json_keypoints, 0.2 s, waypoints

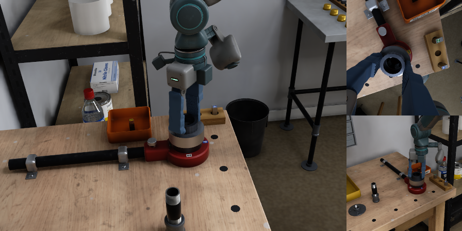R 597 -184 92, 0 0 -100, -80 -59 0, 52. Camera 862 514 594, -25 -79 -55, -94 33 -5
{"arm": {"points": [598.0, -184.2, 211.8, 626.6, -162.5, 91.7, 568.4, -205.5, 91.9]}}

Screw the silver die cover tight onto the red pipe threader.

{"arm": {"points": [594.6, -179.0, 212.5, 623.1, -166.8, 92.4, 565.0, -190.2, 92.6]}}
